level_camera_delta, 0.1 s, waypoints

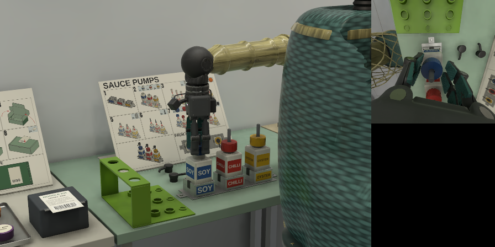R 29 518 1619, 0 100 1, -17 -1 98, 53. Camera 660, 0 27 96, 100 1 0

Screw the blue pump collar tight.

R502498498500500500500
